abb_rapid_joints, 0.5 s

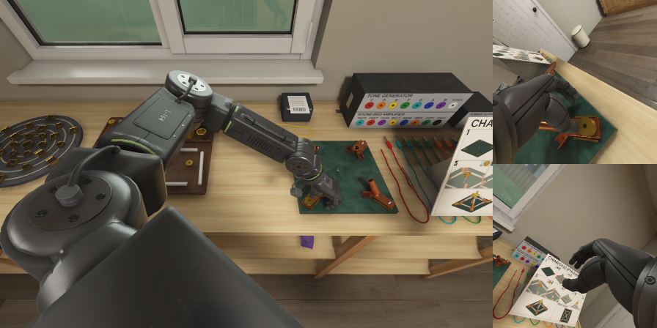R joints 86 92 -81 126 64 -19 30, 513 -288 371, 58 27 -77, 70 32 64, 28, tips 13 19 105, 20 59 105, 5 60 105, -8 34 55, -18 33 50. L joints 77 40 -109 99 74 -27 -1, 486 72 43, 1 0 -100, -42 91 0, 35, tips -2 -15 103, 20 -63 105, 5 -63 105, -8 -33 55, -18 -33 50. Torso joints 741. Base. Head 40 52. Camera 113 49 623, 47 39 -79, 64 -77 0
T_ROB_R: MoveAbsJ [85.9,92.3,-81.0,126.4,64.0,-19.0,29.9], vmax, fine, tool0;
T_ROB_R: g_MoveTo 28.2;
T_ROB_R: Set_thumb [12.9,18.9,104.8];
T_ROB_R: Set_index [19.8,59.4,105.3];
T_ROB_R: Set_middle [5.1,60.0,105.3];
T_ROB_R: Set_ring [-8.2,34.0,55.5];
T_ROB_R: Set_little [-18.1,32.8,49.7];
T_ROB_L: MoveAbsJ [76.9,40.0,-109.5,99.1,74.3,-27.4,-0.7], vmax, fine, tool0;
T_ROB_L: g_MoveTo 34.8;
T_ROB_L: Set_thumb [-1.7,-15.2,102.7];
T_ROB_L: Set_index [19.8,-62.5,105.5];
T_ROB_L: Set_middle [5.1,-62.6,105.3];
T_ROB_L: Set_ring [-8.4,-33.3,55.3];
T_ROB_L: Set_little [-18.1,-33.1,50.1];
Set_torso [740.5];
Set_base [0.0,0.0,0.0];
Set_head [40.0,52.1];

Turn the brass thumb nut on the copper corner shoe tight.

T_ROB_R: MoveAbsJ [86.0,92.0,-81.0,126.2,63.8,-19.2,30.0], vmax, fine, tool0;
T_ROB_R: Set_thumb [13.0,19.0,104.9];
T_ROB_R: Set_index [19.7,58.9,105.2];
T_ROB_R: Set_ring [-8.3,34.0,54.9];
T_ROB_R: Set_little [-18.0,32.9,49.7];
T_ROB_L: MoveAbsJ [77.0,43.7,-110.4,101.5,74.8,-26.5,-2.2], vmax, fine, tool0;
T_ROB_L: g_MoveTo 30.9;
T_ROB_L: Set_thumb [21.3,-17.9,103.5];
T_ROB_L: Set_index [19.8,-63.0,105.5];
T_ROB_L: Set_middle [5.1,-62.7,105.3];
T_ROB_L: Set_ring [-8.5,-33.3,55.1];
T_ROB_L: Set_little [-17.9,-33.1,49.6];
Set_base [-0.2,-0.4,0.0];
Set_head [39.9,52.1];
